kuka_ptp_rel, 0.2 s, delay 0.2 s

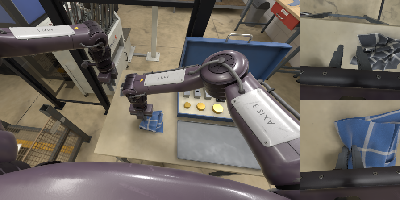R joints 89 -13 -121 71 -65 9 -4, 428 81 15, 0 -9 -100, 0 -100 9, 8. L joints 106 42 -119 87 -72 12 44, 537 263 137, 0 0 -100, 100 0 0, 28. Torso joints 769. Base. Head 7 56. Camera 127 11 648, 56 7 -83, 12 -99 0

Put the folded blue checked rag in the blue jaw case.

R: PTP_REL {A1 0.07, A2 0.23, A3 0.00, A4 0.19, A5 0.03, A6 -0.03, A7 -0.06}
R: GRIP(7.1)
